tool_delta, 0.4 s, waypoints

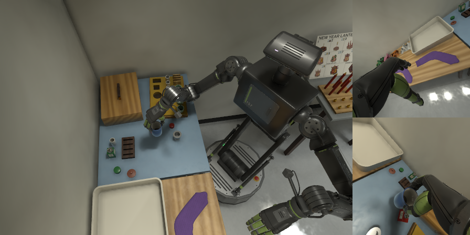R -108 1017 606, -1 100 0, -91 -1 -42, 45, tips 15 15 124, 24 75 125, 6 74 125, -11 43 56, -22 42 51. L 317 893 140, 1 100 0, 94 -1 35, 96, tips 15 12 123, 21 -106 124, 4 -106 125, -13 -107 122, -28 -104 102. Base. Camera 1236, 0 84 54, 100 0 0

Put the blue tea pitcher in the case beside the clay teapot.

R362445491501500500485t501518497i499490498m500491498r500500500l501500500 L500500500 B500500500
